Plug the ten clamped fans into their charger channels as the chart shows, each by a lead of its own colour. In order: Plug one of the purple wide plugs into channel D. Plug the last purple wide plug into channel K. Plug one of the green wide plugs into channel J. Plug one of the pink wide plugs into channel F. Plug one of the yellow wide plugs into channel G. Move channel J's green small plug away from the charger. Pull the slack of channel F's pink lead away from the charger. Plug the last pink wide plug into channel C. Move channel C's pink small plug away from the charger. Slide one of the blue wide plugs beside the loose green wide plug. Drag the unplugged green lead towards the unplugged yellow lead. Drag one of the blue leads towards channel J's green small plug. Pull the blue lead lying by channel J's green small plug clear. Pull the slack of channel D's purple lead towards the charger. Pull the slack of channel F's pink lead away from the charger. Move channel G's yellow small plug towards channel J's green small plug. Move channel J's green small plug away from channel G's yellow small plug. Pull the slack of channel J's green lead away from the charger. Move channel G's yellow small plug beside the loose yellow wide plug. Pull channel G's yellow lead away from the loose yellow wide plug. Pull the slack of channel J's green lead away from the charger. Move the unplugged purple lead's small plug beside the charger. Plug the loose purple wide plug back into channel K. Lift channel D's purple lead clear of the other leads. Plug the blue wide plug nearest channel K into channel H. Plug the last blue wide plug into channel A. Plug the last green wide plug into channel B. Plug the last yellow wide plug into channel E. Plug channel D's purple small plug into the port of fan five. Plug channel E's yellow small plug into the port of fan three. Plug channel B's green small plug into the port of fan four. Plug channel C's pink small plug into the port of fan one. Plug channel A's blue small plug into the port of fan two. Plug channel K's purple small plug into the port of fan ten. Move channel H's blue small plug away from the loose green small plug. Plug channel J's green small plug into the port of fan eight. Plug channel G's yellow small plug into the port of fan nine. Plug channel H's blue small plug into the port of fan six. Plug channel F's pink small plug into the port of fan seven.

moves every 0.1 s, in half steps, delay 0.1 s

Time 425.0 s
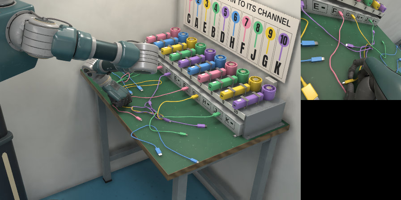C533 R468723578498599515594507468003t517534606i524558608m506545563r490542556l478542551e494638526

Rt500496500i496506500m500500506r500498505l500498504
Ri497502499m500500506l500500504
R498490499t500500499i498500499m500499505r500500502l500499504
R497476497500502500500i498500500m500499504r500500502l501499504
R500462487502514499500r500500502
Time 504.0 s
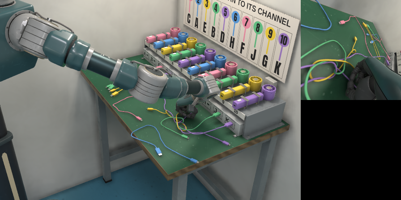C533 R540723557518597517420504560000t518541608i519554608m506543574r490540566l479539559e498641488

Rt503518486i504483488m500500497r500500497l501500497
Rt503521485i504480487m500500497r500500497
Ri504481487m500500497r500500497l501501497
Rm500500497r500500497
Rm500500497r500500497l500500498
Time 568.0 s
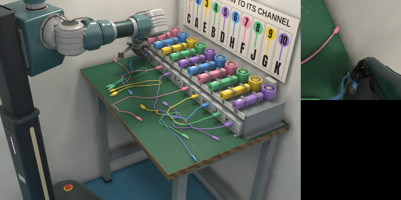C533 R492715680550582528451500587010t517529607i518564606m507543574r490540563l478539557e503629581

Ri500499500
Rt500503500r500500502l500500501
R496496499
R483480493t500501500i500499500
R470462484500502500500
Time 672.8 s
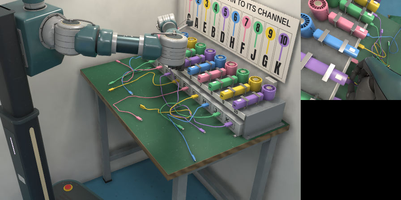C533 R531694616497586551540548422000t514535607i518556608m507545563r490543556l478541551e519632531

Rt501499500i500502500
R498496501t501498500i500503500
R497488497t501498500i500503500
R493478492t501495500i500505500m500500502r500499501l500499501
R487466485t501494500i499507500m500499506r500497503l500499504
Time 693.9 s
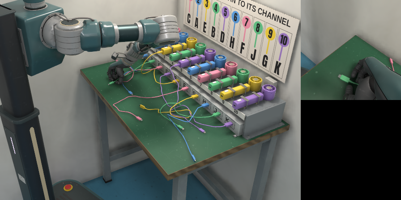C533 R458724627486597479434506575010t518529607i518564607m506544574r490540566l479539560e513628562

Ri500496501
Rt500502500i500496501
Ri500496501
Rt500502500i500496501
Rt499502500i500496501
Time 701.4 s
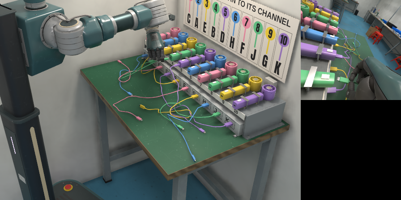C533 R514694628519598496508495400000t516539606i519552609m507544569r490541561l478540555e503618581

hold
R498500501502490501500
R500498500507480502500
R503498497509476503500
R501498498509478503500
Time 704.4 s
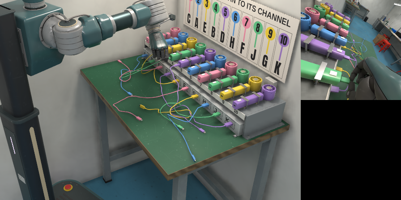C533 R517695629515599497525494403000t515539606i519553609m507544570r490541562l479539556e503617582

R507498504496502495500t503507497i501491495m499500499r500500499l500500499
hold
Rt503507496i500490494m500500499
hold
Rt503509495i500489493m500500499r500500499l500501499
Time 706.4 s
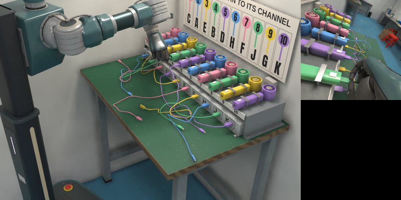C533 R518694630523597506524500403000t516540606i521553609m506544569r490541561l479540555e505615579

hold
Rt503504498i501495496m500500501r500500501
Rt503496500i500505498m500500502l500499502
Rt503489502i499512499m500500502r499501503l500498503
Rt502488502i498512499m500500505r500500502
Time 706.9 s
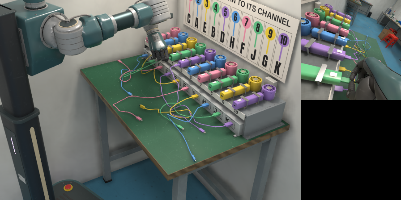C533 R518694631523597506524500403000t516539605i519556608m506544570r490541562l479540557e505615579

Rt502488503m500500502r500500502l500500502
Rt501495500i499503500m500500503
Rt500500499r500500502
Ri500499501r500499501
Rr500499501
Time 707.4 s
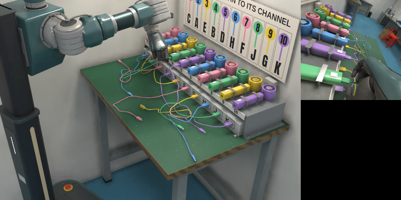C533 R518694631523597506524500403013t518527607i517566607m506544574r490541565l479539559e505615579

hold
R495490497
R491478497
R483466493
R479464487
R483476491
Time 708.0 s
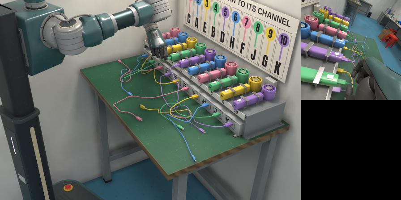C533 R517690630523597506524500403012t517528606i517565608m506544574r490540566l479539559e505613578

R491490497
hold
hold
R464498527502476499500
R431498556502452501500
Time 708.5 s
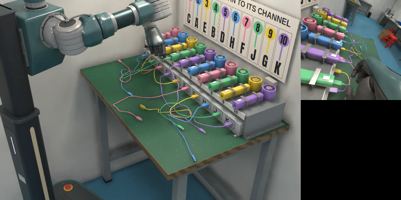C533 R515687629523597506525500403012t517528606i517565608m506544574r490540566l479539559e506611577

R411498573502440501500
R414500574502440501500
R417500571502440501500
R420504568503440503500
R429514557503438503500
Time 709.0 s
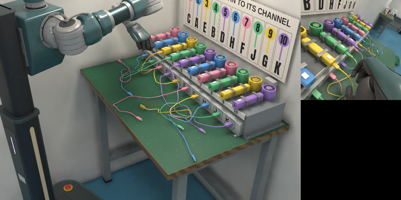C533 R496688646516597518566502425012t517528606i517565608m506544574r490540566l479539559e498609587

R443526547503436503500
R453534539503434503500
R459538536503436503500
R462540532501436504500e512530492
R462540532501436504500e515536489
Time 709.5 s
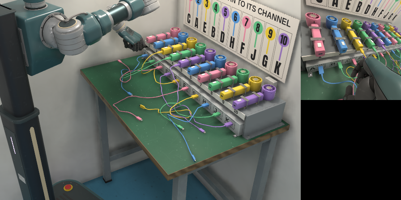C533 R480695660500597525597506477012t517528606i517565608m506544574r490540566l479539559e494610591

R462542532501436504500e510528493
R460540535501436504500e510538493
R460540535499436504500e515548487
R464542534499436504500e512542492
R464542534499436504500
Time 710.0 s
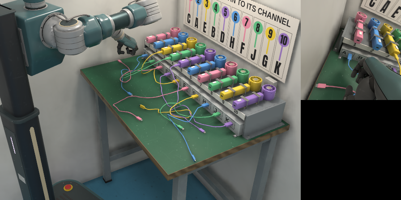C533 R470706668483597518594510534012t517528606i517565608m506544574r490540566l479539559e497620589

R462542534499436504500
R460540535499436504500e495536504
R464536534499440502500e493546504
R477524522501462502500
hold
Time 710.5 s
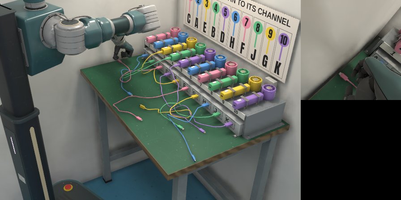C533 R461716676474596504562514578012t517528606i517565608m506544574r490540566l479539559e496628590

hold
R499498498500500500500
hold
hold
R507518502500504500500
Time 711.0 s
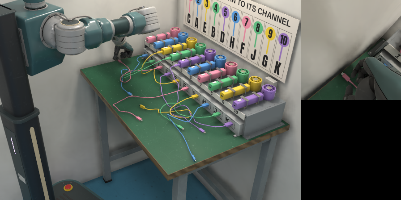C533 R460716677473596504559513579012t517528606i517565608m506544574r490540566l479539559e496630590

R512534505500506500500
R509536503
R502524501500502500500
R500518500
R498514499
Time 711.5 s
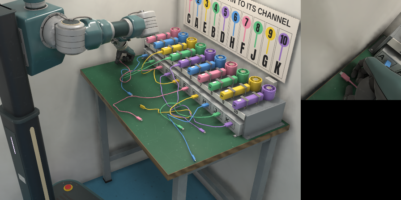C533 R463723678473596505562514577011t517528606i518565608m506544574r490540566l479539559e495634590

hold
R495510497i500502501
hold
Ri499503502
Rt500502500i499500502
Rt500505500i500497502
hold
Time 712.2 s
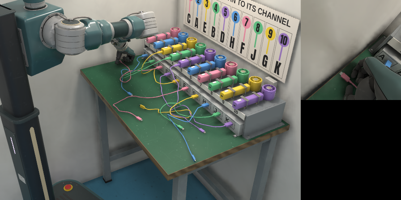C533 R463723678473596506562513577010t517529606i518564606m506544574r490540566l479539559e494635591

Rt500504500i500497501
Ri500496501
Rt500502500
Rt500502500i500497501
Rt500502500i500496501
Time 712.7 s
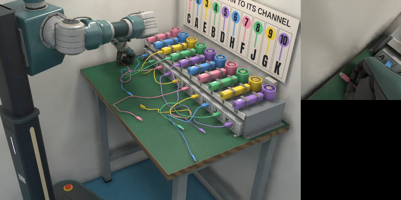C533 R463723678473596506562513577002t517535606i518559607m506544574r490540566l479539559e494635591

Rt500503500
Ri500496501
Rt500503500i500496501
Rt501502498i501497499
Rt502511493i502489494m500500497r500500498l500500498
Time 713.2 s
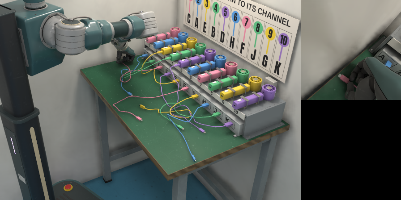C533 R463723678473596505562513577000t517537607i519556608m506544574r490540566l479539559e494635591

Rt503518488i504483489r500500497l501500497
Rt502515491i503486491m500500497
R494500495t502516490i503485490m500500497r500500497l501501497
R496494495t502517489m500500497r500500497
R497484497i504483489m500500497l500500498
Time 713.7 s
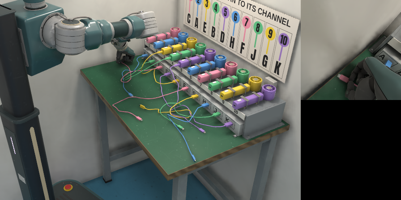C533 R463723678473596505562513577000t518539606i519554607m507544570r490540562l479540555e494635591

R498472499501502502500t502515490i503486491m500500497r500500497l500500498
R493456496507510508500t501511493i502490494m500500497l500500498
R488442493513520515500t501509494i502492495m500500497r500501497l500501498
R487430491515528516500m500500497l500501498
R488424489515532514500t501509495m500501498
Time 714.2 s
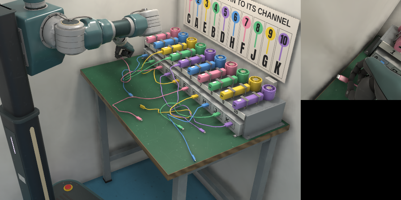C533 R461713677467594513568514572000t518539606i521553608m507544565r491541558l479540552e498631588

R490418488512536513500t502510494i499491494m500501498r499501499l500501499
R492414486512540511500t502512493i499489492
R493412485512542507500t503514492i499487491r499501499
R493416485510544505500t504515490i501485489r500501499
R498440486502548506500t504517489i503484488e492474515
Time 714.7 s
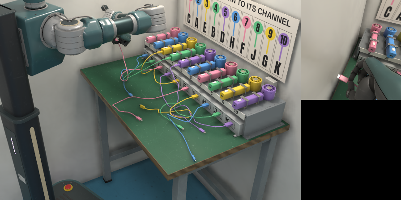C533 R460694675466588534586514550000t517539606i520554608m507545563r490542556l478542551e502625583

R504466486493552504500t505519487i504482486r500501499e481480527
R510492486486554502500t504519487
R515504487482554503500t504520486i504481486
R517512487480554504500
R517512487479554506500
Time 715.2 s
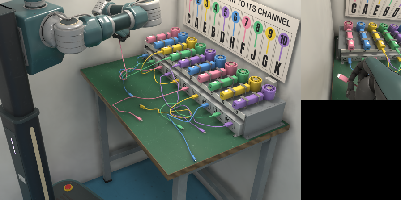C533 R463686672481589541598518506000t517539606i519553608m507545562r490543556l478542551e498621588

R515514489480554508500
R520514492481554508500t504518488i504483487
R527516500484554509500t504514491i503486490m500501499r500501499l500501499
R533520507486554510500t503510495i502491494
R536524510487554512500t503511494i502490493
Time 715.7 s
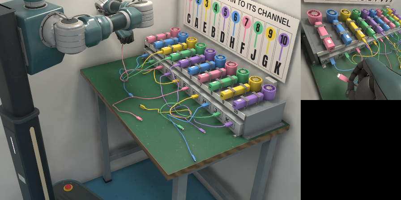C533 R470690669492595531585523453000t517539606i519553608m507545562r490543555l478542550e491625595

R536522510489550512500t503513493i503488492m500500501
R523514506494532508500t503515491i503486490r500500501l500499501
Rt503516489i503484488
Rt503516490i503485489
R497498497500500500500t502511493i502489492m500500499r500500499
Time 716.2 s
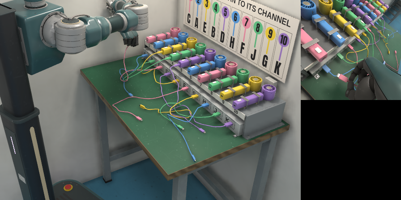C533 R476694671494596527566524429000t518540607i519553608m507546563r490543556l478542551e486629599

R498500499t502509494i502491493
R501500502500502500500
R512500511504512501500m500500501
R527500519507524502500
R534502523509530503500
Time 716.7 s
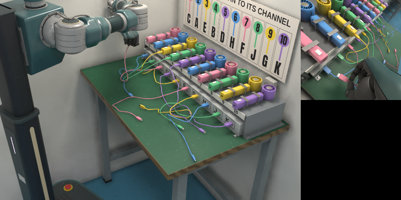C533 R478694672495595529562526426000t518539606i519553608m507546562r490543555l478542551e486629599

R532502524509530503500
R529500520507520502500t502511494i502489493r500500501l501500500
R524498516504510499500i502490493
R513498509t502509495i502491494
hold
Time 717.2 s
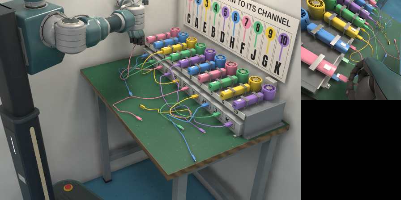C533 R486694678499594535547531417000t518539606i520553608m507546563r490543556l478542551e482630602

hold
hold
R501498498500496500500
R506498498498492501500
R506498500
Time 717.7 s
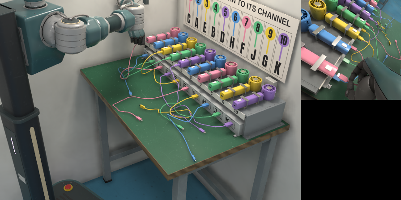C533 R487694678499594535549531418000t518539606i519553608m507546563r490543556l478542551e482630602

R505498503
R503498503
R502500501499500498500
R504500501t502511493i503489492
R507500502t502513492i503487491
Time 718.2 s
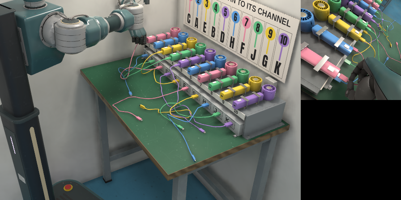C533 R488694679498594534550530419000t518539606i519553608m507546563r490543556l478542551e481630602

R507498504t502515490i503485489
R509498503t503517489i504484487
Rt504519487i504482485
Ri505481484
hold
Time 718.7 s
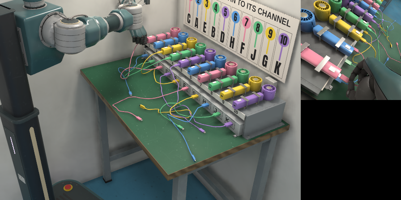C533 R488694679498594533551530419000t516540606i519554608m507546563r490543556l478542551e480630603

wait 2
R502496499
R497496497
R494498495
R492498494
R492498494497498505500t505516490i504484488m500500499r499500499
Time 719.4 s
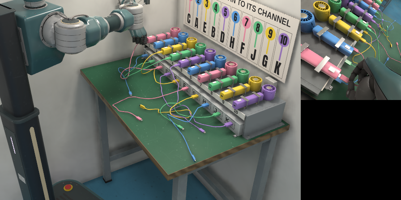C533 R489694679499594534550530419000t516540606i519553608m507546563r490543556l478542551e481630602

R494498494494498508500t504512493i503488491l500501499
R497500497496498507500t503509495i502490493
Rt503509495
hold
hold
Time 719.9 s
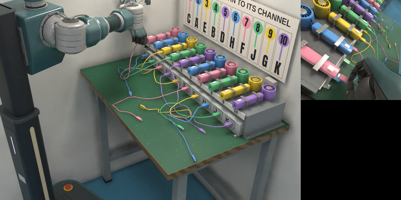C533 R488694678494595531550530419000t518539607i520553608m507546562r489543555l478543550e481630602

hold
hold
R499498496
hold
hold
hold
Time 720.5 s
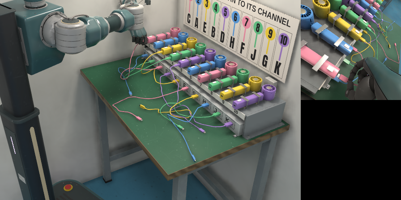C533 R488694678494595531550530419000t518539607i521553609m507546562r489543555l478543550e481630602

R496498499495508506500
R496498501491512513500
R497498503493510511500
hold
R500498500
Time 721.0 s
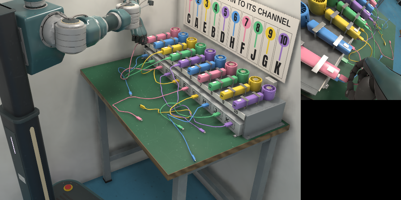C533 R487694678490596528543529415000t518539607i521553609m507546562r489543555l478543550e477630605

R502498499
R502498499
R502500501
R504500501
R506498500t503510494i501489491m500500501r500500501l501499501
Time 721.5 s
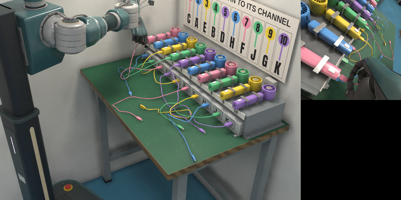C533 R488694679490596528543529415000t518539607i521553609m507546562r489543555l478543550e476630606

R507498502t503512493i501487490
R507498502t504514491i502486489
Rt504517489i503485488
Rt505519488i504483487
Rt505520486i505481485
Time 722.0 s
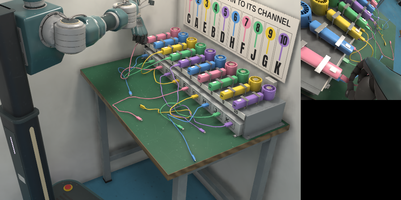C533 R488694679490596528543529415000t518539607i519553608m507546563r490543556l478542551e474631607

hold
hold
R501498496i505482485
R495498491
R485498484
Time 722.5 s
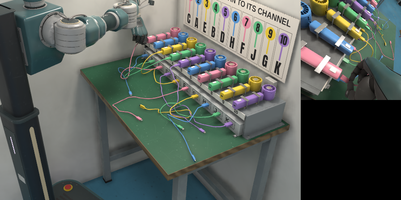C533 R488694679490595528543529415000t518539607i519553608m507546563r490543556l478542551e474631606

R475498478t504520486i504484488
R476498484t500514491i502488493r500500499
R487500491t500516490i503487492
Rt500517488i503485490
Rt502519487i504484489
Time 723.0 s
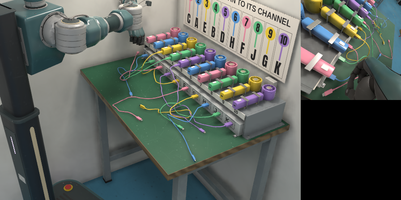C533 R485694676490595528543529415000t519542606i520550606m507546563r490543556l478542551e480631603

hold
hold
Ri504484488
Rt502517486i504485488
hold
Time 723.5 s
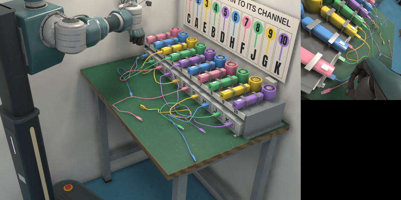C533 R485694676490596528543529415000t519542606i519550606m507546563r490543556l478542551e480631603

Rt502516487i504486489
Rt502515487i504487489
hold
Rt502514487i504488489
Ri504489490
Rt502513488i504490491
hold
Rt501512489i503491492
Rt501511490
Ri503492493
Ri503492494
hold
Rt500508493i502493496m500500498r500501499l500501499
R498498492t498489504i499511506m500499500r500500499l500499500 B502501500
R498498486t498493504i500509506m500498512r500497511l501497509 B504503500
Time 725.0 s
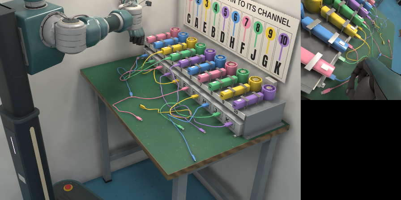C533 R485694676490596528543529415000t520541602i520551602m507546563r490543556l478542551e479631603

R498500480t498493504i499509506 B507506500
R497500478t499496502 B509508500
R496500474t500498500i499500500 B511509500
R495500470t500501500i500498500 B511509500
R495500468t500501500i499502499 B512509500
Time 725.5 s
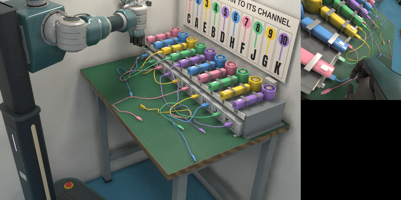C533 R485694676490595528543529415005t517532606i519560609m507544574r490540566l479539560e485631604

R495498470t500502501i500502500 B511508500
R496498474t500502500 B510507500
R498500480t500503500i500501500 B508506501
R497498484 B505505500
Rt500502500 B503503500
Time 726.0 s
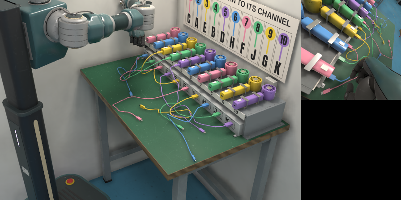C533 R485694676490595528543529415004t517534606i519562608m507544574r490540566l479539560e492631605

R496498495
Rt500501500
Rt500501498i500496498r500500499
Rt501509494i502488494m500500497r500500497l500500498
Rt502516490i503482490l501500497
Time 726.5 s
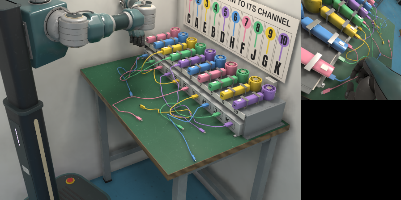C533 R485694676490595528543529415001t518537606i518562608m507544574r490540566l479539560e493631605

Rt502516491i503485491m500500497r500500497
Rt502512494i502490496m500500497r500500497l501501497
Rt501507496i500494497m500500497r500500497
Rt501504498i501496499m500500497r500500497l500500498
Rt500498502i500502503m499500505r500500505l500499504
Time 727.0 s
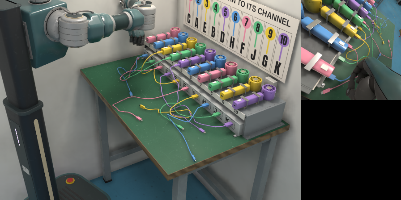C533 R485694676490596528543529415000t518542604i519553605m507544569r490540561l479540555e493631605

R493500496501494498500t500491502i499508503
R478502488503472491500t500486502i498513502r500501504l500501503
R460502479507450483500t499483501i497516500r500500501l500500501
R450502473509440481500t499483501i498517500l500500501
R451504475511438480500t497483504i497517504
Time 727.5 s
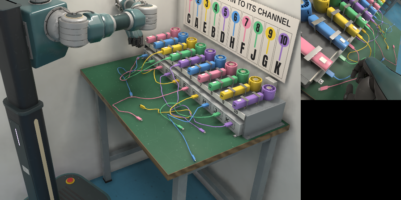C533 R481695674490595529559528425011t518529606i518566608m506544574r490540565l479539559e495631603

R459508481509438483500t497484511i498517513
R467512489508436485500t498486515i499514516
R479516500505434488500t502490512i500507511
R486522510503434491500t502496507i501502505
R494524514503436491500
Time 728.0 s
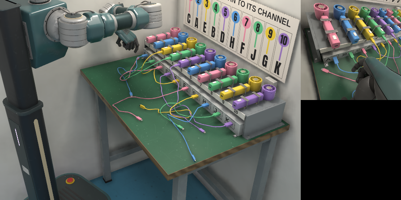C533 R472697670487595530594521472048t515504622i515591624m506544574r490540566l479539560e500628598

R494524516503434491500t500500501
R496524516502434491500t499499500i500499500
R498524515502434491500
R505520517497436490500
R513518517494436487500
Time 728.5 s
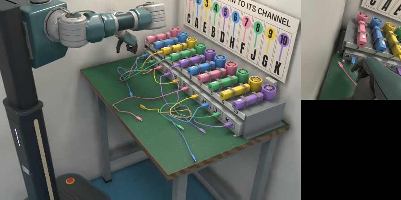C533 R471704674479595521595514529049t515503624i515590626m506544574r490540566l479539560e503627594

R518516519492436486500
R517516516492442486500
R509508510495464491500
hold
R498498501
